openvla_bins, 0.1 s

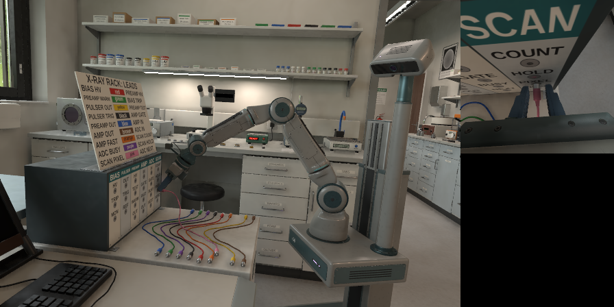R -274 134 1281, -64 74 19, 13 -13 98, 27. Base. Camera 439, 6 -99 -15

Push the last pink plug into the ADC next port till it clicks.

140 125 118 127 115 125 61 128 128 128
